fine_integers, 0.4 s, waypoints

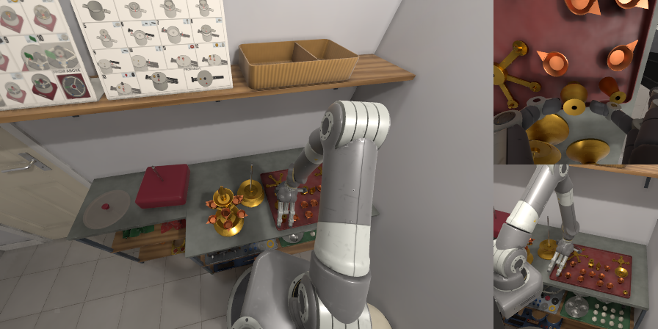R 467 130 55, -8 13 -99, -94 -34 3, 46, tips 0 -36 158, 30 125 157, 0 33 160, -30 124 157. Base. Head 18 50. Camera 13 180 908, 61 19 -77, 30 -95 0
46703,13021,5469,-25214,17667,2160,4604,0,-3598,15781,3034,12475,15669,0,3336,16010,-3034,12441,15681,0,0,0,3080,8806

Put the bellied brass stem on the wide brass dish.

46729,12991,5482,-25202,17678,2153,3724,0,-3199,15780,3034,12513,15646,0,2836,16010,-3034,12451,15669,23,0,-3,3072,8805
